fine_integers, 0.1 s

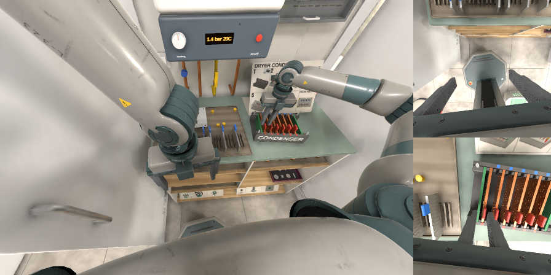R 539 -425 113, 1 0 -100, -28 -96 0, 24. L 280 -3 233, 0 0 -100, 0 -100 0, 128. Camera 127 -20 633, 59 -13 -80, -22 -97 0
53867,-42544,11268,-31070,4387,-130,2397,28012,-275,23270,-31387,-7,29,12800

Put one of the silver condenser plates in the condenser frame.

54904,-37197,13148,-31243,3577,34,2397,28029,-249,23270,-31406,-36,28,12800
